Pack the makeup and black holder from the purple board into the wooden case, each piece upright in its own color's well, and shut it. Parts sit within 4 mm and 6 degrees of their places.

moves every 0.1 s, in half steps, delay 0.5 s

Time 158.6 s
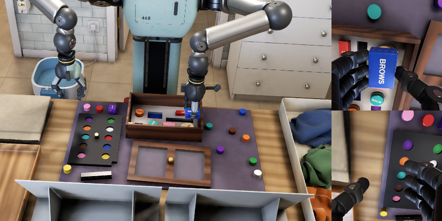C541 R423788600500600500598500518049t500465645i523533646m500533646r477533646e373693649 L535800597500600500501500400033t500519646i523468647m500468647r477469647e598698610

L461554524
L484546512
L499526506
L504506502498502501500
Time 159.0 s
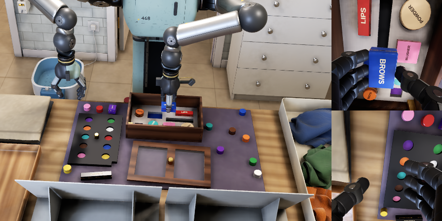C541 R422788600500600500598500518049t500465645i523533646m500533646r477533646e373693649 L513806609501600500498500400033t500519646i523468647m500468647r477469647e575702602

hold
hold
hold
hold
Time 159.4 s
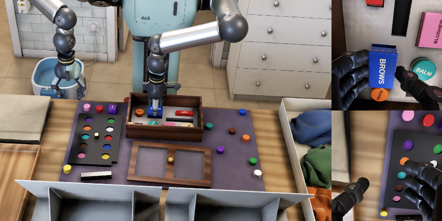C541 R422788600500600500598500518049t500465645i523533646m500533646r477533646e373693649 L505817613500600500499500400033t500519646i523468647m500468647r477469647e568710600

hold
L504500502
hold
hold
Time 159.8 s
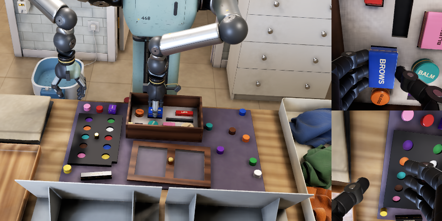C541 R422788600500600500598500518049t500465645i523533646m500533646r477533646e373693649 L505817613500600499498499400033t500519646i523468647m500468647r477469647e568710600

hold
L498500501
L497502502
L498504504
L500506503
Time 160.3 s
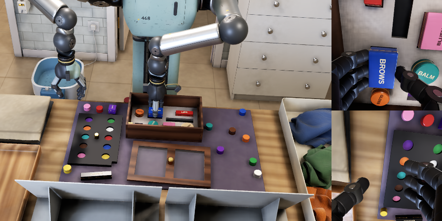C541 R422788600500600500598500518049t500465645i523533646m500533646r477533646e373693649 L505817613500600499498499400033t500519646i523468647m500468647r477469647e568710600

L501508502
L501510502
L502508503
L502506503
hold
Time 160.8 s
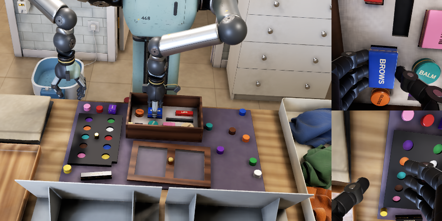C541 R422788600500600500598500518049t500465645i523533646m500533646r477533646e373693649 L505818613500600500498500400033t500519646i523468647m500468647r477469647e567711600

L501502502t500498499i500501499m500501500r500501500
hold
Lt500496498i500502498m500502500r500502500
Lt500495498i500504498m500504499r500504499
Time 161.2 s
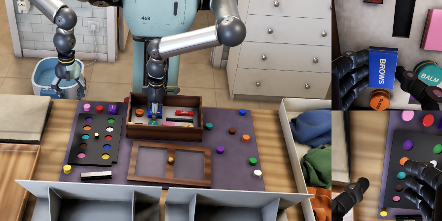C541 R422788600500600500598500518049t500465645i523533646m500533646r477533646e373693649 L505820613500600499498499400033t500519646i523468647m500468647r477469647e567712600

Lt500503499i500500499m500501500r500498500
Lt500507499i500499500m500499500r500495500
Lt500511499i500497501m500497500r500492500
Lt500511499m500495500r500490500
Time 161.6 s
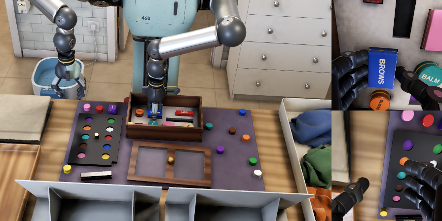C541 R422788600500600500598500518049t500465645i523533646m500533646r477533646e373693649 L505820613500600499498499400034t500520645i523467647m500467647r477467647e567712600

Lt500502501i500499501m500494501r500491500
Lt500497501m500494501r500494501
hold
Lt500496500m500502500r500507500
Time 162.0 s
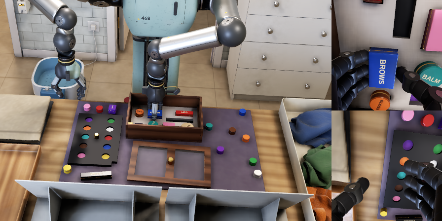C541 R422788600500600500598500518049t500465645i523533646m500533646r477533646e373693649 L505821613500600499498499400038t500523644i523467646m500467647r477466647e567712600

Lm500505500r500513499
Lm500507500
Lt500498501m500507500
Lt500498501r500504500
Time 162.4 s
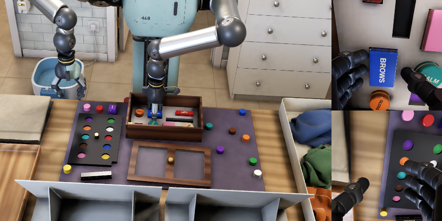C541 R422788600500600500598500518049t500465645i523533646m500533646r477533646e373693649 L505821613500600500498500400046t500528645i523465647m500464647r477457647e567712600

Lm500504499r500502500
R503500498500498500500t500502500i500498500m500498500r500498500 L502498503m500500499
R510506480500486500500t500501500i500499500m500499500r500499500 L505480504t500499500m500496499
R520514460498474501500t500508499i500496500m500496500r500496500e527500452 L513458500t500499499m500493500
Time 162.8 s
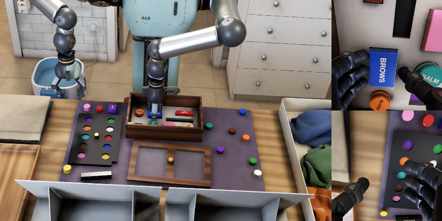C541 R422788600500600500598500518049t500465645i523533646m500533646r477533646e373693649 L505821613500600500498500400041t500525645i523466647m500467647r477468646e567712600

R530520440498462501500t500501500i500499500m500499500r500499500e536504435 L536448495t500500499m500495500
R535526426500454500500t500503500i500498500m500498500r500498500e548504427 L565448494i500499500
R537528420500448500500t500510498i500494499m500494499r500494499e551514424 L593448490t500501500
R537526420498448501500t500502500i500499500m500499500r500499500e552518429 L609452488
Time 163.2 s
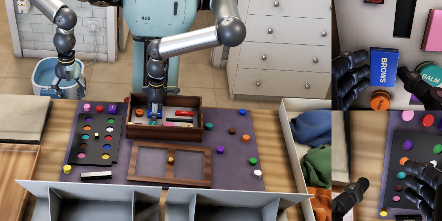C541 R423788599501600500598499520048t500466645i523532646m500532646r477532646e374693647 L505820613500600499498499400037t500524646i523466647m500469646r477469646e567711600

R534528422497450500500t500499500e552522433 L617456490i500499500
R534530422497450500500e556528435 L620460490
R536530421497450500500 L622464489
R536528421498450501500e569528438 L620466487e612486579
